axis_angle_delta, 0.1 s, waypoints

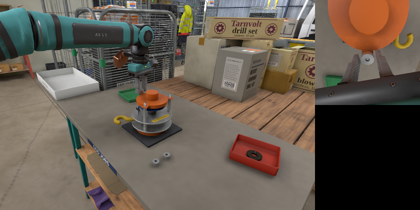R 714 81 164, 0 0 -100, -97 -23 0, 33. Base. Camera 260 -521 454, 61 66 -43, 74 -67 2

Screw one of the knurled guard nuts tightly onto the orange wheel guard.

position: 0.0 0.0 -0.1; rotation: 0.00 -0.01 -1.00 35.7; gripper: 1.3
base: 0.0 0.0 0.0
